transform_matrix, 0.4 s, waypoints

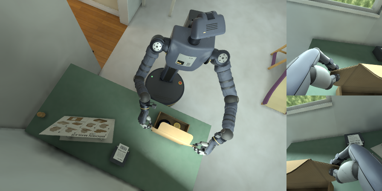R 630 -146 980, 35 64 -69, 88 -47 0, 0, tips 14 40 124, 24 50 126, 7 52 126, -10 40 60, -21 40 54. L 700 184 980, 6 -72 -69, -100 -8 0, 0, tips 15 -38 123, 24 -48 125, 7 -50 124, -9 -40 59, -21 -40 53. Base. Camera 719 -230 1981, -29 -1 -96, -22 97 5
right matrix: 0.324 0.880 0.347 0.630 0.606 -0.475 0.638 -0.146 0.727 0.004 -0.687 0.980; gripper: 0.000; thumb: 0.014 0.040 0.124; index: 0.024 0.050 0.126; middle: 0.007 0.052 0.126; ring: -0.010 0.040 0.060; little: -0.021 0.040 0.054
left matrix: 0.057 -0.996 0.062 0.700 -0.693 -0.084 -0.716 0.184 0.719 -0.003 -0.695 0.980; gripper: 0.000; thumb: 0.015 -0.038 0.123; index: 0.024 -0.048 0.125; middle: 0.007 -0.050 0.124; ring: -0.009 -0.040 0.059; little: -0.021 -0.040 0.053
base: 0.000 0.000 0.000

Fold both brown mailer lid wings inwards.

right matrix: 0.474 0.699 0.535 0.622 0.466 -0.715 0.522 -0.142 0.747 0.002 -0.664 0.980; thumb: 0.020 0.075 0.104; index: 0.018 0.031 0.116; middle: 0.004 0.033 0.114; ring: -0.010 0.041 0.057; little: -0.021 0.041 0.053
left matrix: 0.245 -0.929 0.276 0.691 -0.619 -0.369 -0.693 0.183 0.746 -0.001 -0.666 0.979; gripper: 0.001; thumb: 0.019 -0.070 0.107; index: 0.018 -0.031 0.116; middle: 0.004 -0.035 0.114; ring: -0.010 -0.041 0.057; little: -0.021 -0.042 0.051
